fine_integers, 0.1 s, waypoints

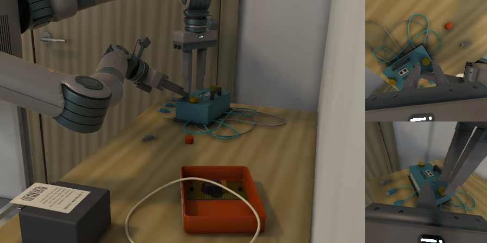R 493 398 86, 54 69 -48, 79 -61 0, 0. L 533 366 117, -1 0 -100, -51 -86 1, 36. Base. Camera 944 -843 466, -32 88 -34, 94 35 2
49324,39770,8551,-21314,-10429,-12671,0,53262,36634,11703,30249,-8298,-64,3594,0,0,0

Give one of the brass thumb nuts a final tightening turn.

49448,39690,7656,-21571,-10514,-12437,7,53330,36688,11658,30236,-8305,-68,3594,12,-3,-1
